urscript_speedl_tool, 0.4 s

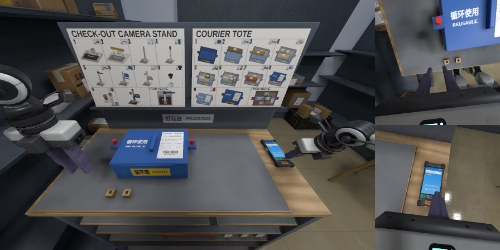R 467 467 366, 0 91 42, 100 0 0, 0. L -330 340 220, 0 100 0, 100 0 0, 34. Base. Head 0 38. Camera 506, 0 62 79, 100 0 0

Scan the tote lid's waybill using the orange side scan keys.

speedl(in_tool([0.048, -0.030, -0.022, 0.00, 0.34, 0.00]), a=5) # right
rq_move(175) # right
speedl(in_tool([0.000, 0.000, 0.000, 0.00, 0.00, 0.00]), a=5) # left
rq_move(188) # left
set_base([0.000, 0.000, 0.000])
set_head([0.00, 0.00])
